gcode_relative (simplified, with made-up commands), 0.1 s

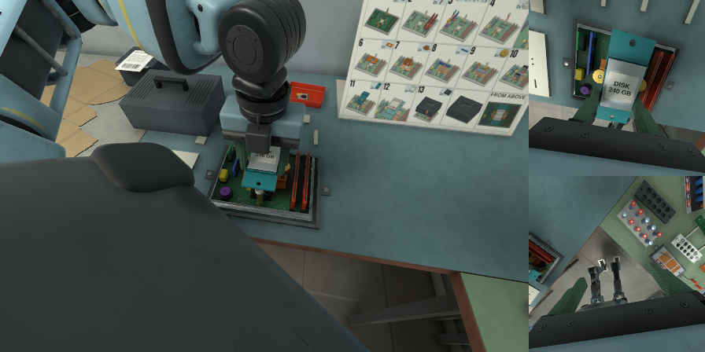R 387 -192 316, 0 0 -100, 0 -100 0, 110. L 377 222 93, -1 1 -100, 55 -84 -1, 58. Base. Head 43 54. Camera 198 50 399, 43 40 -81, 69 -73 0

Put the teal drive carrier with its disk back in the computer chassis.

T2 G91 G1 X0.7 Y0.6 Z-2.7 A0.0 B0.0 C0.5 S52.8
